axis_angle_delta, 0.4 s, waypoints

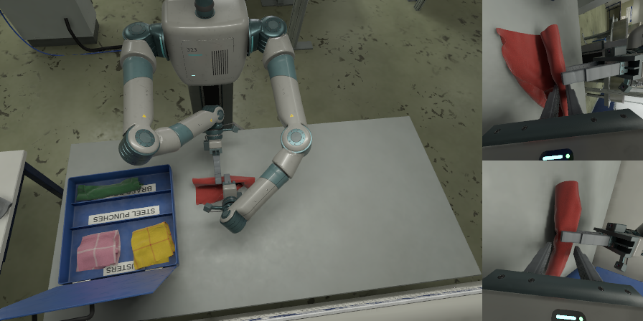R 497 -3 936, 74 0 -67, 67 0 74, 58. L 503 33 931, -82 -1 -57, -57 0 82, 16. Base. Camera 980 -5 2045, -45 8 -89, 11 99 4

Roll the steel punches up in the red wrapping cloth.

right position: 1.2 0.0 -0.8; rotation: -0.07 1.00 0.07 0.1; gripper: 4.2
left position: 0.0 0.0 0.1; rotation: -0.90 0.43 -0.12 0.1; gripper: 0.8
base: 0.0 0.0 0.0
